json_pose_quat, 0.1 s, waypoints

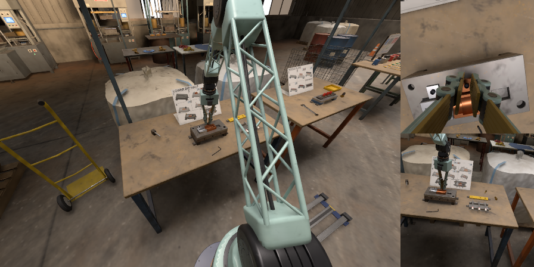R 828 -256 114, 0 0 -100, -34 -94 0, 14. Base. Camera 56 174 775, 67 -32 -67, -43 -90 0
{"arm": {"position": [0.828, -0.256, 0.114], "rotation": [0.000, 0.985, -0.171, 0.001], "gripper": 0.014}, "base": [0.000, 0.000, 0.000]}

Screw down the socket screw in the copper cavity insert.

{"arm": {"position": [0.827, -0.247, 0.115], "rotation": [0.000, 0.972, 0.235, 0.000]}}
